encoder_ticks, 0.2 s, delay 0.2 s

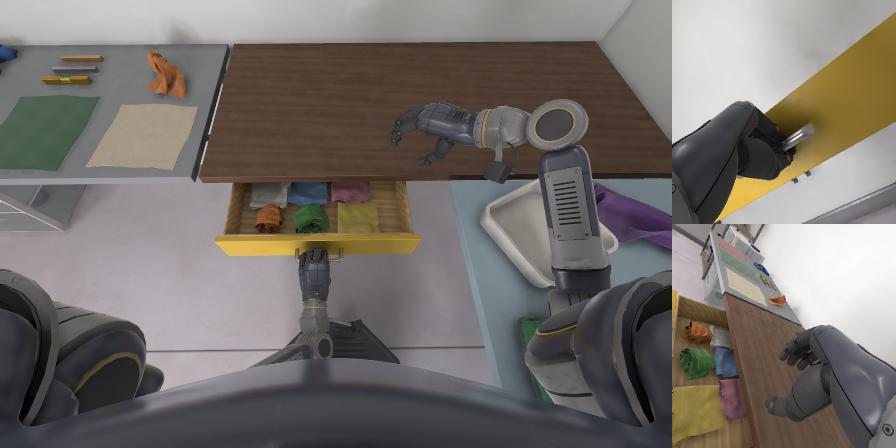R joints 63 42 -60 104 81 -73 -38, 481 -150 982, 21 33 -92, 49 78 39, 50, tips 15 14 124, 21 79 125, 4 80 125, -13 80 122, -28 82 109. L joints -13 -16 -36 60 50 68 -42, 360 37 703, 84 1 -55, -55 0 -84, 0, tips 13 -43 123, 21 -48 125, 4 -48 122, -12 -46 120, -27 -56 108. Torso joints 573. Base. Head 0 63. Camera 94 0 1413, 45 0 -89, 0 -100 0
2761,2532,1360,3234,2969,1221,1614,50,15,14,124,21,79,125,4,80,125,-13,80,122,-28,82,109,1903,1869,1644,2731,2621,2824,1574,0,13,-43,123,21,-48,125,4,-48,122,-12,-46,120,-27,-56,108,573,0,0,2048,2049,2766

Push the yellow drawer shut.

2761,2531,1360,3233,2969,1221,1613,50,15,14,124,21,79,125,4,80,125,-13,80,122,-28,82,109,1905,1871,1649,2745,2622,2812,1568,0,20,-74,106,19,-33,117,5,-45,121,-12,-46,119,-27,-56,108,573,17,0,2048,2048,2766
